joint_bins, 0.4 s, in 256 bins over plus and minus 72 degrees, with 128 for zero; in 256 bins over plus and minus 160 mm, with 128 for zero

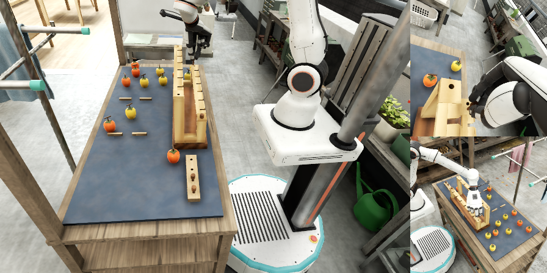R joints 40 17 105 -63 70 84, 405 -452 1016, 0 0 -100, -51 -86 0, 2, tips 21 55 176, 34 80 178, 8 76 177, -15 61 79, -31 59 72. Torso joints 541. Base. Camera 536 713 1484, -14 -75 -64, -99 14 6

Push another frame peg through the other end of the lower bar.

132 130 127 128 124 128 0 128 128 128 128 128 128 128 128 128 128 128 128 128 128 128 128 128 128 128
